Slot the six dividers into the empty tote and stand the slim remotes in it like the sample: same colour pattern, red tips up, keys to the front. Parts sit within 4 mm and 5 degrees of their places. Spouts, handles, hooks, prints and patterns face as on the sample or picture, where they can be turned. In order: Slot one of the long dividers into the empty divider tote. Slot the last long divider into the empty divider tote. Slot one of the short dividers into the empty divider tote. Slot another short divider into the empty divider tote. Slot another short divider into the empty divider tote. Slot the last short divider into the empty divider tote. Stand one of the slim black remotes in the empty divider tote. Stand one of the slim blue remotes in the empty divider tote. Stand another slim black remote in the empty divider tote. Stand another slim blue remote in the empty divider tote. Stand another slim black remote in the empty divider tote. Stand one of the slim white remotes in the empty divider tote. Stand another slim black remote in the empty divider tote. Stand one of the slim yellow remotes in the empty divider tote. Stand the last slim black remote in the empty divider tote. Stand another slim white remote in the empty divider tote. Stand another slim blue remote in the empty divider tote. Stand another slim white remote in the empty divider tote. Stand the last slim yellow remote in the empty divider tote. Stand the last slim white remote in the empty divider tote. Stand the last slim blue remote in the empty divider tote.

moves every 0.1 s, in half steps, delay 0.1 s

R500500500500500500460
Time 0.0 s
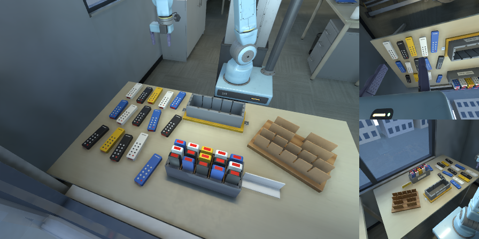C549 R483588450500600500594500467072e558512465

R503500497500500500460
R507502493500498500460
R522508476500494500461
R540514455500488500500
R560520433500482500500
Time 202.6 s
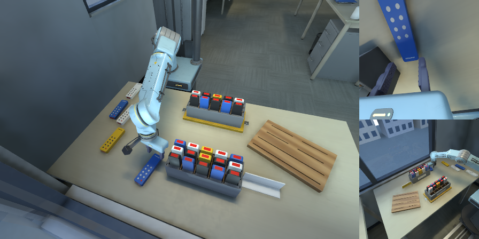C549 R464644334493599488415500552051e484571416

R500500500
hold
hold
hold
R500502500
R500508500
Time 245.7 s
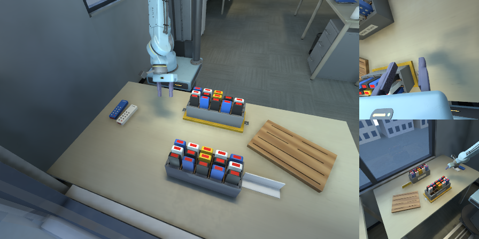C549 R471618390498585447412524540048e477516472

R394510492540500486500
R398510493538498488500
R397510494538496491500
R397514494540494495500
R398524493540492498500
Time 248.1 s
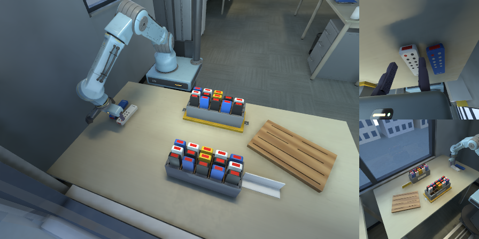C549 R413645386509598518410500543048e452551428

R504534499e492516491
R504524499
R500514500500500500460
R500504500500500500460
R500498500500500500460
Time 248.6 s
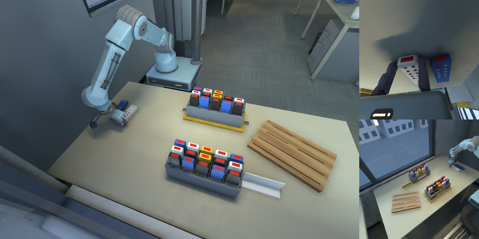C549 R413653386509598519410500543046e451555426

R500496500500500500460
hold
hold
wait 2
R500494500
R504486501
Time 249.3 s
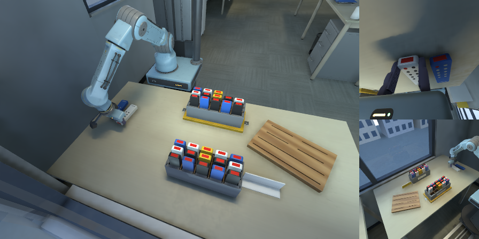C549 R413653386509598519410500543039e451554426

R520464503497498497500
R540440506493496496500
R566418511486494494500
R587406515482492493500
R600402517477490491500
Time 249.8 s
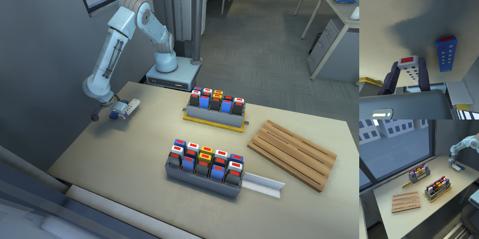C549 R422640387511599513409504541039e456543433

R603404517475488491500
R603406517473488493500
R603408517472490494500
R607416516469490494500
R613424518465488492500
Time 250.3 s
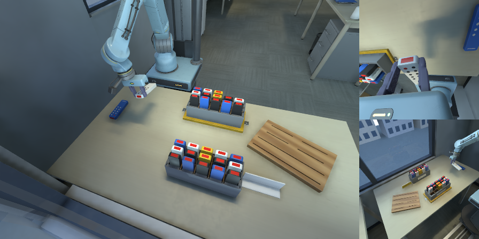C549 R449615392517598490406519528039e468521459

R613446518463488494500
R614466517460490497500
R613478516460490499500
R609484517459492501500
R604486515460494502500
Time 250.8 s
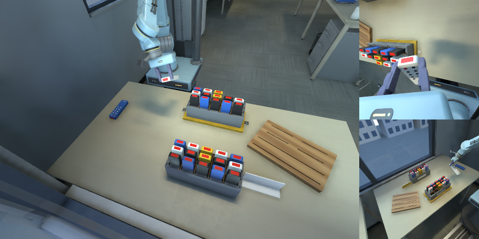C549 R480601397522588459405529509039e472511485

R602486515462496504500
R599486515463498505500
R595486514463500508500
R593486513465504509500
R590486512466506511500
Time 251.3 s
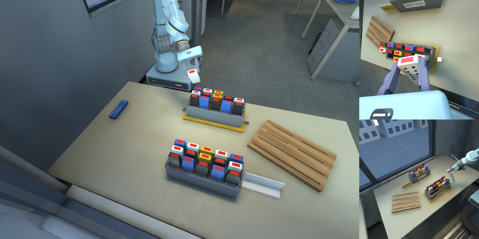C549 R507598401520569431403524496039e475510494

R586490517469510517500
R580490514470514518500
R579490512471518517500
R576492512471522517500
R573492512473526515500
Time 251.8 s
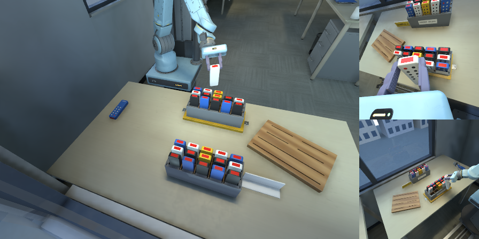C549 R531595405503548412401510502039e487512488

R572492511473528515500
R561492502476530512500
R550496491479528510500
R526508469483522505500
R505520451489514503500
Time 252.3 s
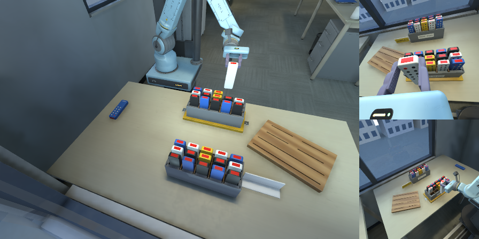C549 R548593406475526407403501526039e510522479

R489526443494508503500
R484526449
R486518466
R493510482
hold
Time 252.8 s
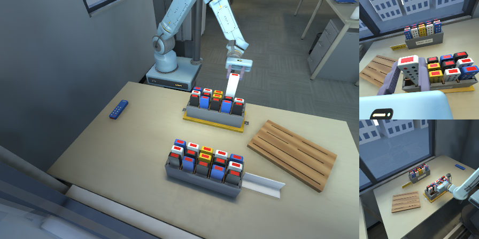C549 R547599394468521408406500533039e517529471

hold
R500498500
hold
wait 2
R500500500
R499502499500500503500
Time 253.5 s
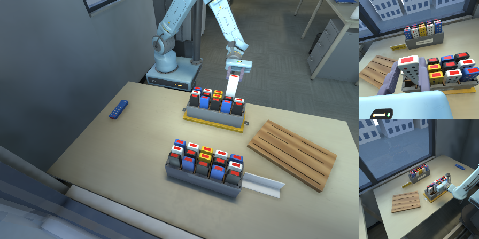C549 R547599393468521408405500533039e517529470

R499508499
R499514499500500503500
R500526500
R500538500501500501500
R501550499
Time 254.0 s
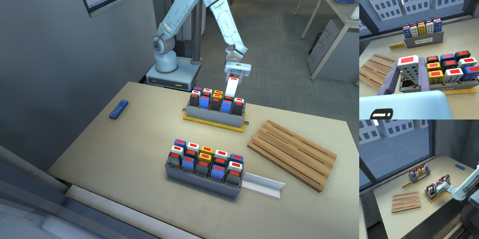C549 R547604393468521408405498533039e519531469

R500556500
R500558500
R500554500
R500546500
R500534500
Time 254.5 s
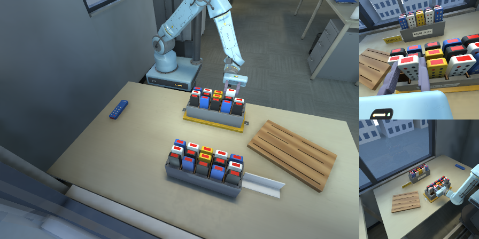C549 R547618392468521408406498533039e526539464

R500520500
R500510500
hold
hold
R500502500500500500512
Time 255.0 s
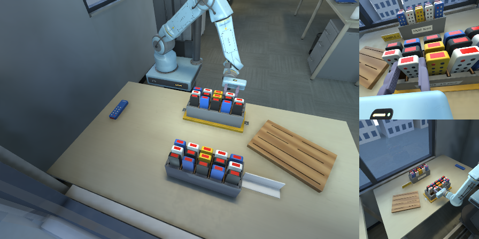C549 R547622392468521408405498533039e529542462

hold
hold
hold
R500496500
R500490500
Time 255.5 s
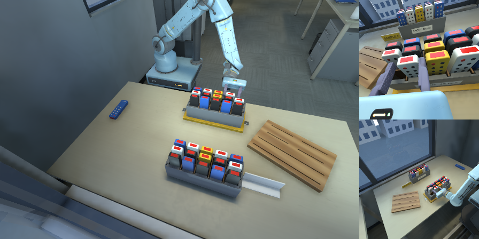C549 R547622393468521408405498533051e529542462

R501474501
R501454504
R493444504503498500500
R480446503507494502500
R456462501513488502500
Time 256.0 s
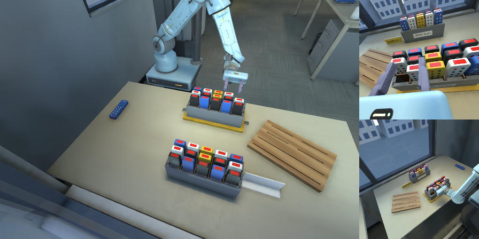C549 R546612393469522408405497531051e524536466

R432484499520482500500
R410502496527480496500
R397512497531482492500
R390514499533486488500
R388514500533490485500
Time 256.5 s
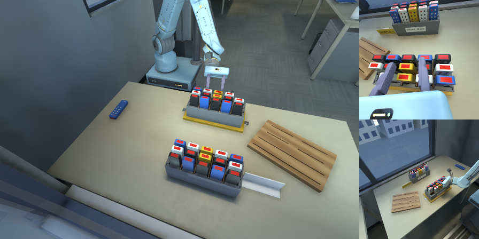C549 R524611393485543411401495515051e502522469

R388514500531494483500
R388516500531500483500
R388516500533504482500
R387514501531504481500
R388512503531506481500
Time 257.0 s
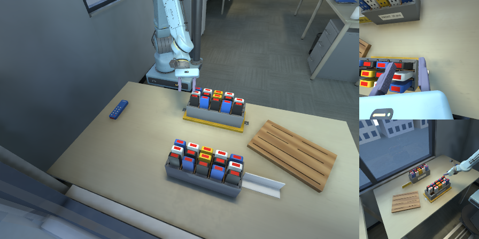C549 R493615393495569427401507513051e480515475

R390514501530508482500
R388512500531508483500
R387514501531506483500
R391512500533506485500e474510470
R385514503534506486500e471516459
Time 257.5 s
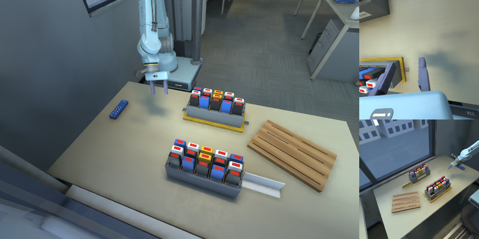C549 R463618393504586450404518523051e469514475

R388514503534504489500
R390512504535502491500
R387512504537500492500
R387512504537498495500
R390520504537498500500
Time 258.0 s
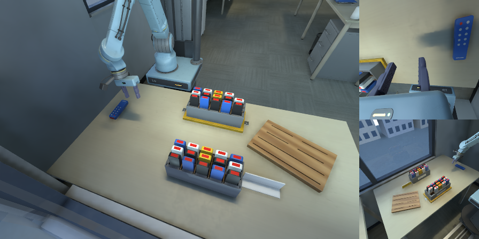C549 R432621394512597480407518532051e459521461

R390532504540496503500
R398550504537496503500
R408570506531496506500
R431578503525496506500
R455570502517496506500
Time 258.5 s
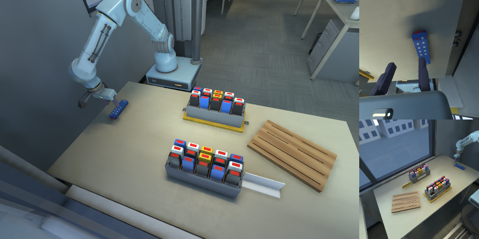C549 R404634395509599513406504532051e447538441

R476552501508498503500
R492528500
R499512499501500501500
R500504500
hold
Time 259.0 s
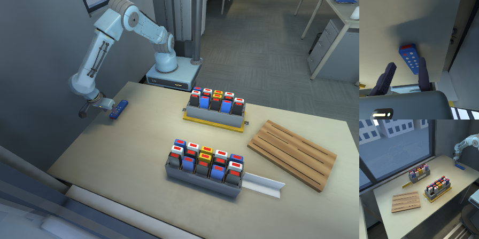C549 R400644395506598519405500531051e443548433

hold
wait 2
R501502501
R501508501
R501520499
R501530499499498499500e504518484
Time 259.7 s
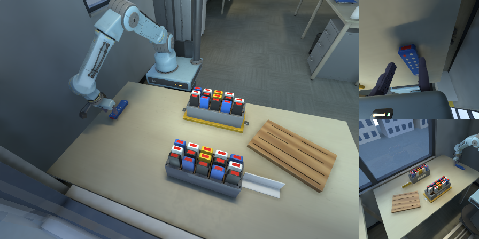C549 R400645395506598519405500532051e443548433

R504534499
R506532500
R504522499
R503510497500500500460
R501502499500500500460
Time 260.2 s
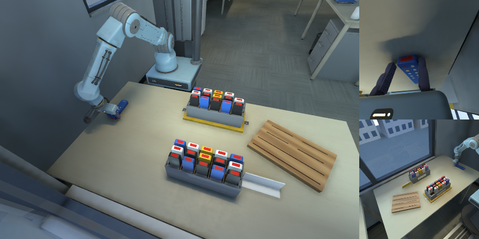C549 R401652395507598519405501531051e444552429

R500500500500500500460
R500498500500500500460
R500498500500500500490
R500500500500500500490
R500500500500500500490
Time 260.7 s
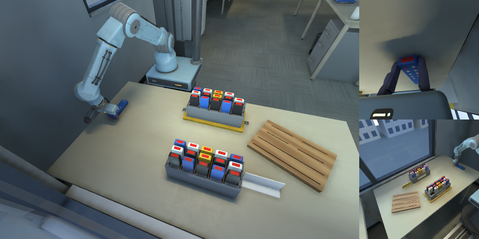C549 R401653395507598519405501531039e444553429

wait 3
R501494501
R504484501
R521462502496498499500
R541440502493496496500
R569420505489494494500
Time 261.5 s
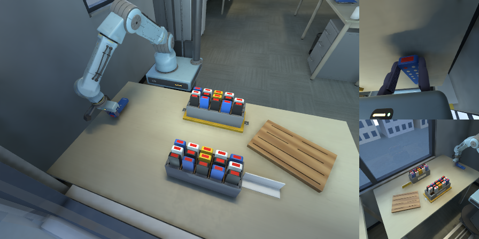C549 R404647395507598517405502530039e445549431

R589410505485492493500
R603404506480490491500
R605406507479488490500
R606408506477488491500
R609408506475488491500
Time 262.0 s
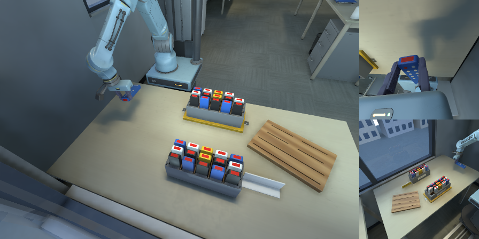C549 R429622397513599501403513520039e458528449

R613416507473488493500
R616428507470488493500
R623448506466486494500
R623466506465486495500
R623480506466488497500
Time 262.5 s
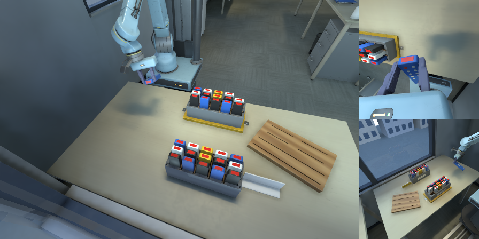C549 R461604399520595475402522502039e468514476

R623486506466490497500
R622488507465492498500
R617488506463492500500
R617488506463494502500
R609488506465498504500
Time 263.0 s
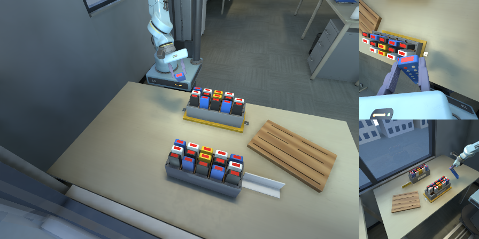C549 R494600400524581447403521487039e472510491

R592488505470498504500
R575490502476500504500
R569490502479502504500
R581490502476506504500
R590490504473508507500
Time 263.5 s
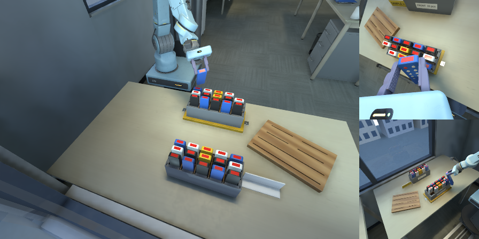C549 R517597402521566428402513483039e477510492

R595492505470512510500
R592492508472518511500
R589492505472524511500
R586494505473526510500e594530476
R582494504473530510500
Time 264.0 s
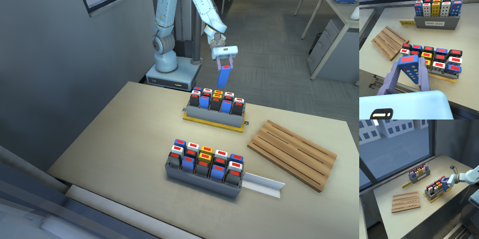C549 R542595403503546411400501498039e493514485

R579490504474534508500
R568494495474536505500
R557496487475532503500e596556493
R534506469480524500500
R512516452486516500500
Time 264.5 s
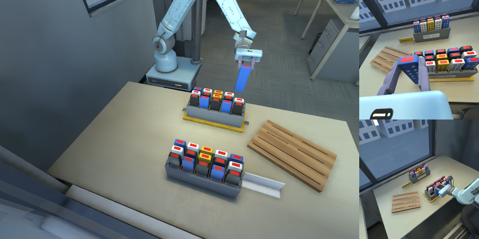C549 R561594402473525407404499527039e520527481

R492524440
R485526445497502500500
R485518462
R492510480
R496504493
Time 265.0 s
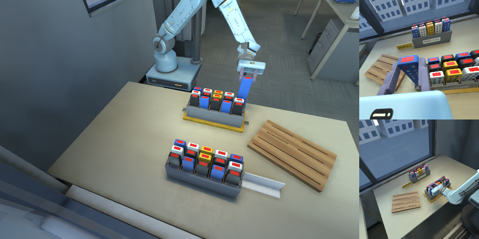C549 R559600389468521408406500533039e528535473

hold
hold
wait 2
R500500500501500501500
R500502503
R500506503501500504500
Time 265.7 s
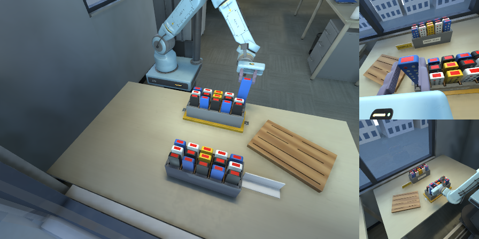C549 R558600388468521408406500533039e528535473

R500514503501500504500
R499526501
R499536501
R500548500
R500556500
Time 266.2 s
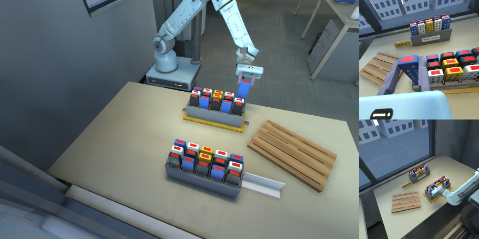C549 R558605389467521408406498533039e530538472

R500558500
R500554500
R500546500
R500532500
R500520500
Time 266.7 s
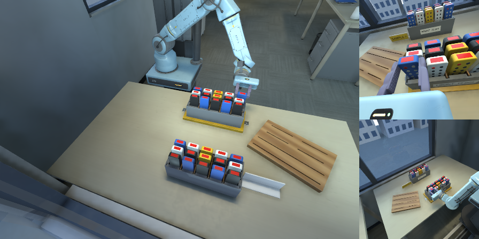C549 R558620389467521408406497533039e536546468

R500510500
hold
hold
R500502500501500501511
hold
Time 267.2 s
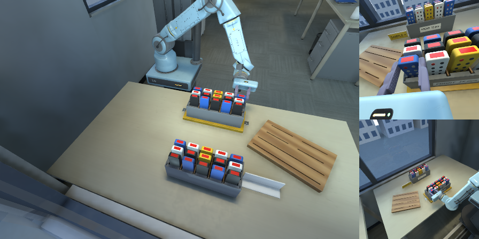C549 R558622389467521408406498533039e538547467

hold
hold
R500496500
R500492500
R500478500
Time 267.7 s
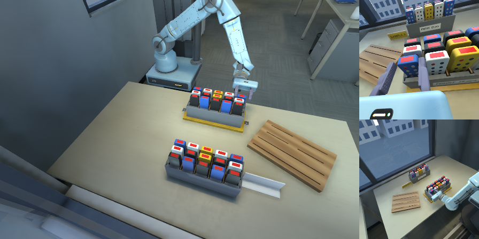C549 R558622389467521408406497533050e537547467

R500458500
R503438503
R506422511
R510420524500500500522
R514428540
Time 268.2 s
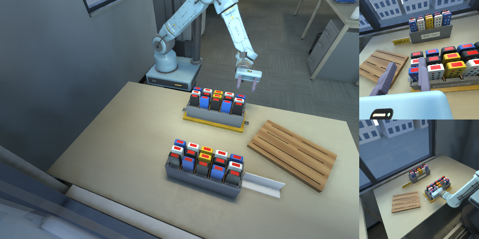C549 R559607391467521408406497533050e532540472

R515450541
R512472530
R507488516
hold
hold
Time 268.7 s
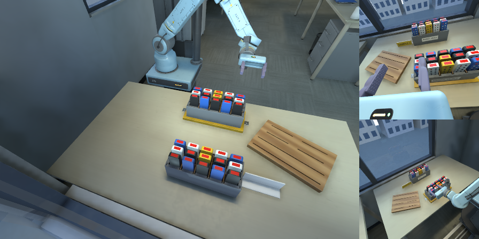C549 R562597398467521408406497533072e529533479

hold
hold
hold
hold
hold
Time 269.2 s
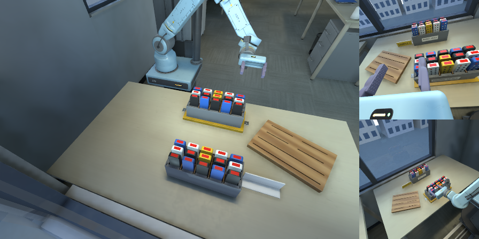C549 R562597398467521408406497533072e529533479

hold
hold
hold
hold
hold
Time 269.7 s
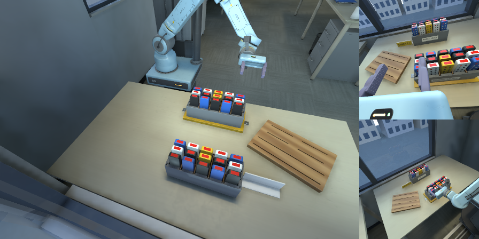C549 R562597398467521408406497533072e529533479

done
